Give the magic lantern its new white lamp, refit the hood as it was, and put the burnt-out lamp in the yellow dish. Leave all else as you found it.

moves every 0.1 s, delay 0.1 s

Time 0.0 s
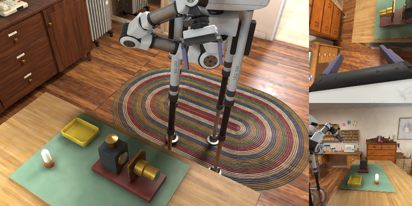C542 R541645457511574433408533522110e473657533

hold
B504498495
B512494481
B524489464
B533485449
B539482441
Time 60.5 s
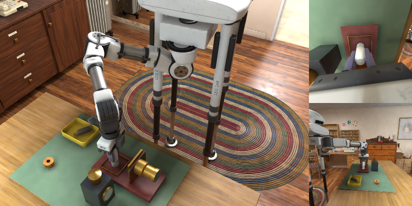C542 R461716415500600499557501582026e442650503

R499501501501535500500
hold
R499501501501502500500
hold
hold
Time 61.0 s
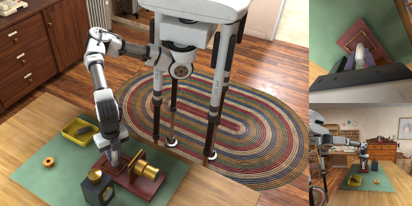C542 R461716414500600499586500551026e443647503

R499501501501498500510
R499501501501493500509
R500501501501473500500
R500501501501452500500
R499501501501443500500
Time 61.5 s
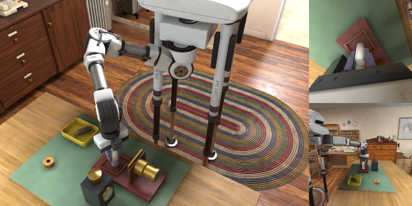C542 R461716415500600499569501572026e442650503

R499501501501441500500
R499501501501440500500
R500500500500440500500e495518498
R500500499500442500500
R500500500500442500500
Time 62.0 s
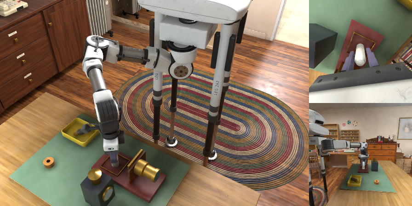C542 R461716415500600500467500595035e439659503

R500500500500442499500
R500500500500442499500
R500500500500442500500
R501500500500442500500
R501500500500442500500
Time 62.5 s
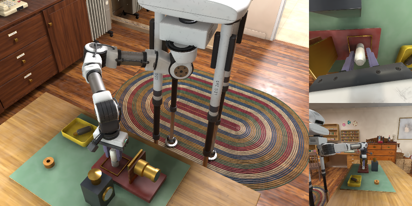C542 R461716415500600500401500515035e438665502

R500500500500445500485
R500500499500464500500
R500500500500489500500
R500500500500519500500
R500500500500542500500e501495500
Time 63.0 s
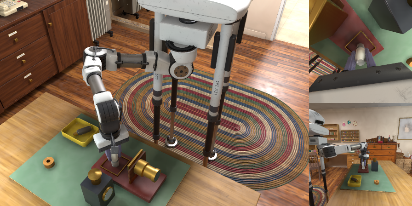C542 R461716415500600500410500457026e437666502

R500501500500552500500
R500501500500554500493
R500501500500554501504
R500501500500554501500
R500501500500554501500e502491500
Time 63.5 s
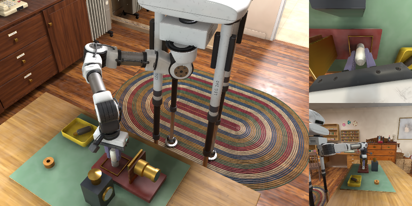C542 R461716415500600500413500550026e438661502

R500501500500554501500
R500501500501554501500
R500501500501552501500
R500500500501543501500
R500500500501532501500
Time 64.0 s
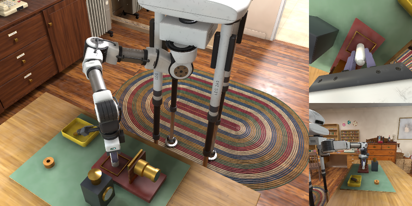C542 R461716415501600499494501600026e440656503

R500500500501517501500
R500500500501506501500
hold
hold
R500500500501517501500
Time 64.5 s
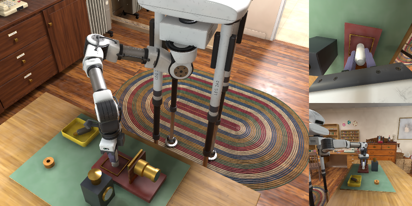C542 R461716415500600499516501599026e440654503

R500500500501534501500e502493499
R500500500501541501500
R500500500501541500500
R500500500501537500500
R500500501501530500500
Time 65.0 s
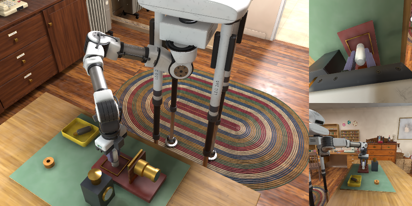C542 R461716415500600499570501572026e442649503

R499500501501519500500
hold
hold
R500501501501501500520
hold
R499502501
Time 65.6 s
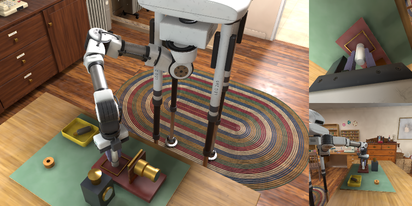C542 R461716415500600499584500555026e442648503

hold
hold
hold
hold
hold
